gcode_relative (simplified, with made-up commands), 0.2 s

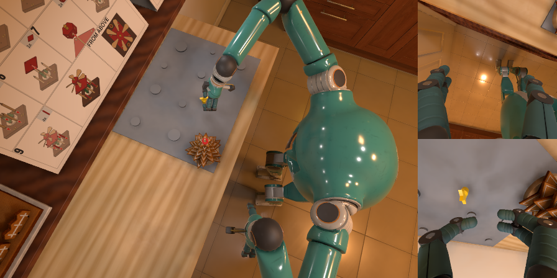R 514 -192 121, 29 13 -95, -25 97 5, 31, tips 0 -25 130, 12 23 131, -12 23 131. L 325 296 228, 1 1 -100, 0 -100 -1, 126, tips 0 75 145, 12 -74 147, -12 -74 147. Base. Camera 468 273 1058, 1 -31 -95, -100 -10 2

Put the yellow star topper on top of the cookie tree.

T1 G91 G1 X6.7 Y-26.3 Z-23.6 A-2.1 B2.7 C-0.9 S31.1
